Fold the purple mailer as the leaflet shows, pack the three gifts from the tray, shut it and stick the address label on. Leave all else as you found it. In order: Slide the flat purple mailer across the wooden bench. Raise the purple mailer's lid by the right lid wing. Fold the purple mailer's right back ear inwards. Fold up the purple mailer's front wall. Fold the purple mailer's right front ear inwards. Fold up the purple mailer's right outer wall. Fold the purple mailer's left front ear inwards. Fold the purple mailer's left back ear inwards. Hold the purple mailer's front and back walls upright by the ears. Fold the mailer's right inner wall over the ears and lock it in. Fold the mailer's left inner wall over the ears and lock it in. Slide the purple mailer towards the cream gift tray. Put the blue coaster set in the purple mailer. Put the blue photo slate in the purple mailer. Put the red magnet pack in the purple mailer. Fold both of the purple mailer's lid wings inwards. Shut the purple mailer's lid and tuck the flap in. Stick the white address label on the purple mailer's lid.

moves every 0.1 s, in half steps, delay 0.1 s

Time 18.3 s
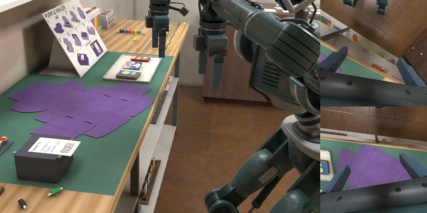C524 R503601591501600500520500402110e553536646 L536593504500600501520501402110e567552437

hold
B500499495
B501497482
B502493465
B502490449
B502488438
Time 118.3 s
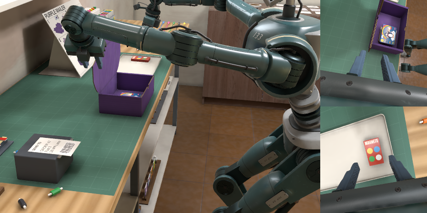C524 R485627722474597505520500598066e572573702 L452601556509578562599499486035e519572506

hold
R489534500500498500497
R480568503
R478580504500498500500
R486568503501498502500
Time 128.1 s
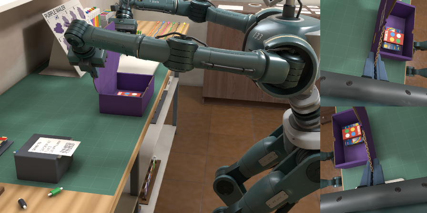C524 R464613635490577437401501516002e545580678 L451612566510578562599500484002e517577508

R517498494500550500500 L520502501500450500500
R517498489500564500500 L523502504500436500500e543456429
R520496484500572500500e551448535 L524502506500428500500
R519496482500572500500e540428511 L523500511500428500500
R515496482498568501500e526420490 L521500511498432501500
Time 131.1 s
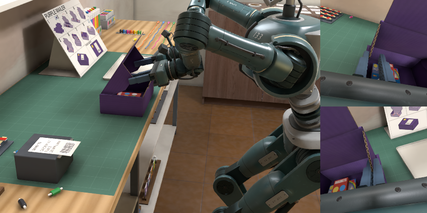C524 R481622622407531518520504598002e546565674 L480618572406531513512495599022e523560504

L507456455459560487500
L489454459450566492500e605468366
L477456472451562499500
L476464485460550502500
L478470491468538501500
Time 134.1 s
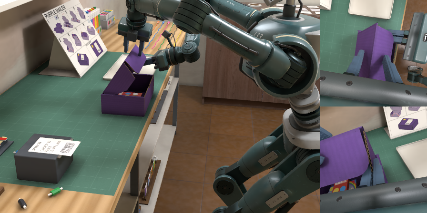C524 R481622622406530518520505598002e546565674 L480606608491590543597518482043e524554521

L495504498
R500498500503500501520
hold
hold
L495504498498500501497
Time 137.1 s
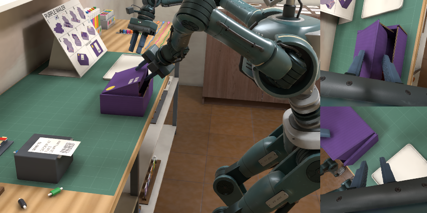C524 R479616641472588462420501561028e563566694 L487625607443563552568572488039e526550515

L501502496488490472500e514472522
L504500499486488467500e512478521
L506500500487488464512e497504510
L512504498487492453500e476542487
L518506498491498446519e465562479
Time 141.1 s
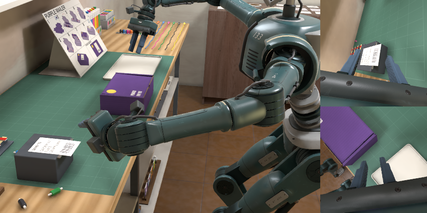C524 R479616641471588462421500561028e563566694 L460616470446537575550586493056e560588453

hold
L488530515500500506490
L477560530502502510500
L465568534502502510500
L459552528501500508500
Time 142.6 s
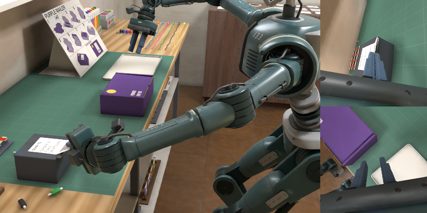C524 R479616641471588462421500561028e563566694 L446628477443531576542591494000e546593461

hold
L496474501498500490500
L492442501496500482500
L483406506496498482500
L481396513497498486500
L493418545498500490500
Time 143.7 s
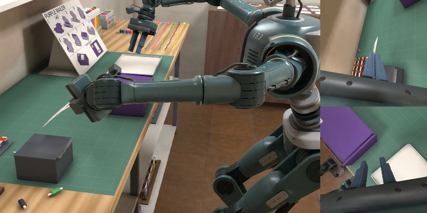C524 R479616641471588462421500561028e563566694 L448605497448541575555583492000e552580458

L541498632e513488495
L541500632e501488502
L541500632e490486508
L541502632501500497500e480478516
L541502630e471466525
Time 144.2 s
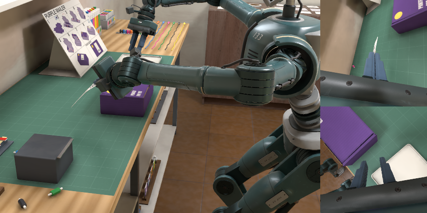C524 R479616641471588462421500561028e563566694 L458604529448542575556583492000e554577457

L541502632e462444541
L542502634e455412565
L541502632499500498500
L539504626
L538504622e467394633
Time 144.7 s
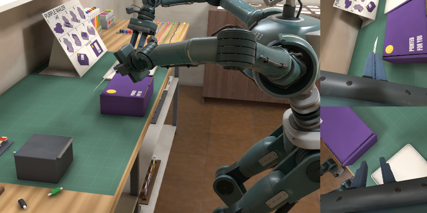C524 R479616641471588462421500561028e563566694 L470605567449543575557582492000e544558472

L539504624e474416639
L537504627499498498500e481434643
L533504609e490452625
L520502561
hold
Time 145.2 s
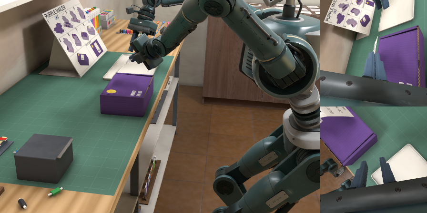C524 R479616641471588462421500561028e563566694 L479607597449544574559581492000e538537507

hold
L500500500
R497502486500492500500 L501510502
R489504446506474498500 L502534499
R482506409509460495500 L508554497
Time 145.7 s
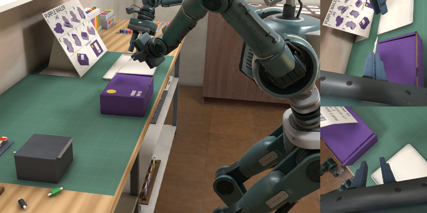C524 R479616640472588462420500559028e562566693 L481608602449544574559581492000e537537510

R478506393511454494500 L518560496
R482510396509458497500 L526554497
R485518399508466497500 L528548496e477530496
R486528403506478498500 L522542496e478532493
R489540404 L516536498e480532490
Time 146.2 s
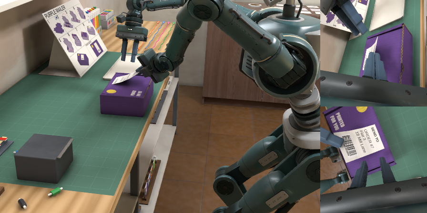C524 R474619615490592462404500527028e545568674 L485621601449544574559581492000e531543512

R492546420 L511526500e484528491
R499548456 L506514500
R502544489
R501532502
R501520502
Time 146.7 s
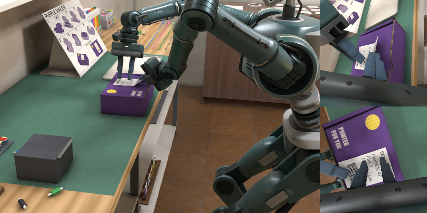C524 R473629599492593463403501523028e539573663 L488627600449544574558581492000e528549510

R500510500
hold
hold
L500498500502500499514
hold
hold
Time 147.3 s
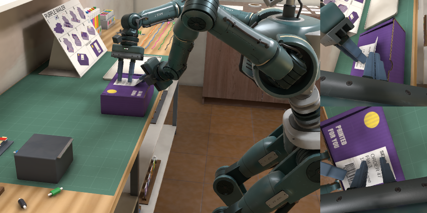C524 R473632599491592463403501523028e539574663 L488627600449544574559581493000e528549510

hold
L510494492
L527482469e516492456
L541468443501500497540e532498407
L542456415502504495540e555514357
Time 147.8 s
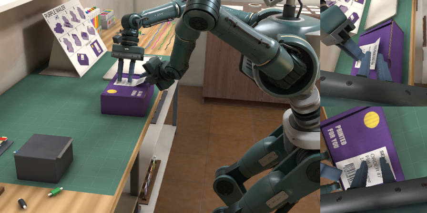C524 R473632599491592463403500523028e539574663 L490626598449544574559581493014e529548506

R504502501 L532452401506510494540e576536334
R516486498e507480508 L519458400513518495540
R528472496e514470514 L511466402516524498540
R537480495 L508470399520526501540
R545506494 L508474397520526501540
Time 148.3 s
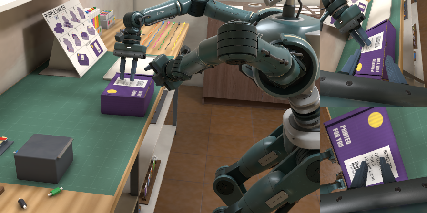C524 R476629599491593463403500523028e540570665 L498614573459539583560579493059e548562466

R535522496 L503482420515520499540
R516524498 L501490461506510500533
R503518501
hold
L500500500
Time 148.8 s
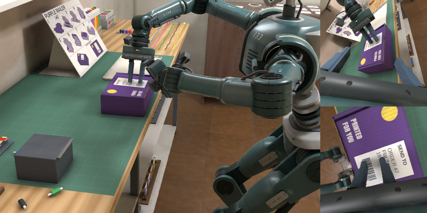C524 R483632598491592463403500523028e542569669 L499610558471530591558581492104e564582452

hold
R498504501500500500540
R503480509500502500540
R510440526500506500540
R522422549498516501540
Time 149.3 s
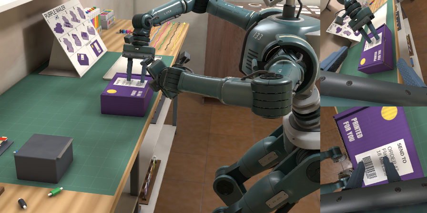C524 R483630600491593463403500525046e543569670 L499610558471530591559581492110e564582452

R535436574498528501540
R543456591497534499540e572462576
R545460594497536499540
R547462594498538501533
R547464594498538501500
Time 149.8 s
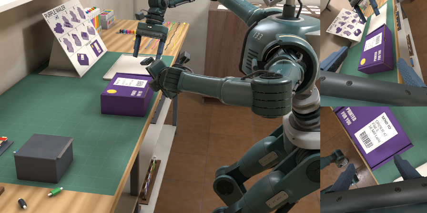C524 R493615620480592465413500550091e559559686 L499610558471530591559581492110e564582452

R545462594498538501500
R545462596498538501500e589498553
R534472571500528500500
R516488532499512498500
R502498506
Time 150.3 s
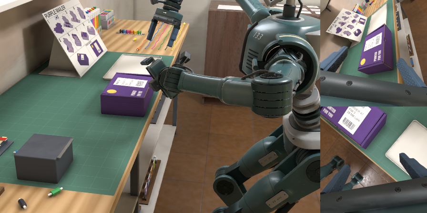C524 R504606642469591472432500573110e581558701 L499610558471530591558581492110e564582452

hold
hold
hold
hold
hold
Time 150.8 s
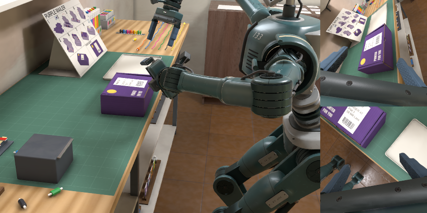C524 R504606642470591471432501573110e581558702 L499610558471530591559581492110e564582452

hold
hold
hold
hold
hold
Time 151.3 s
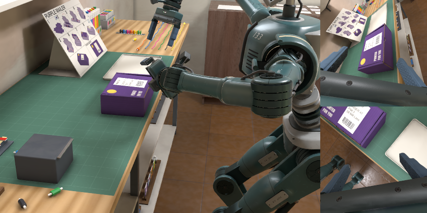C524 R504606642470591471432501573110e581558701 L499610558471530591559581492110e564582452

done
